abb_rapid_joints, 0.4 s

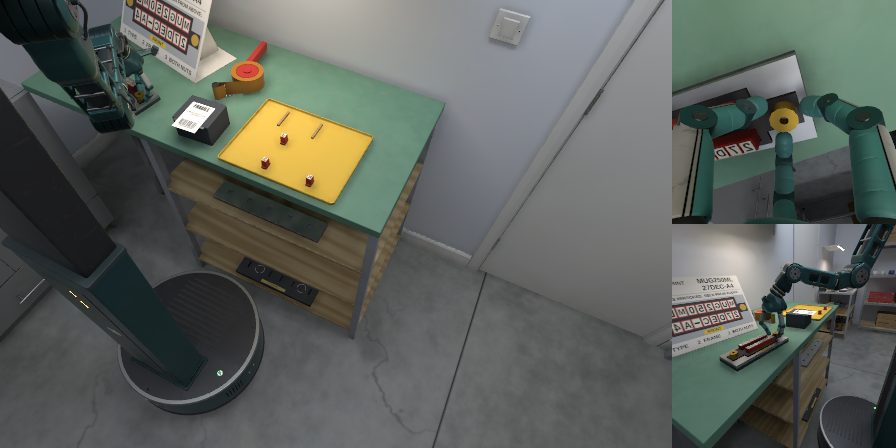R joints -44 16 86 -8 -62 -168, 425 311 942, 0 1 -100, -84 -54 -1, 36, tips 0 -26 152, 23 13 153, -23 13 152. Torso joints 836. Base. Camera -304 -685 1836, 53 21 -82, 43 -90 5
MoveAbsJ [-43.6,16.2,85.7,-7.8,-62.2,-167.9], vmax, fine, tool0;
g_MoveTo 36.3;
Set_thumb [0.0,-26.5,152.4];
Set_index [22.5,13.0,152.6];
Set_middle [-23.3,13.4,152.4];
Set_torso [836.0];
Set_base [0.0,0.0,0.0];

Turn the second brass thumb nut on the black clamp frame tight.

MoveAbsJ [-43.6,16.6,85.3,-7.9,-62.9,-167.9], vmax, fine, tool0;
g_MoveTo 24.6;
Set_thumb [0.0,-19.8,152.4];
Set_index [17.5,10.0,152.6];
Set_middle [-19.1,11.4,152.4];
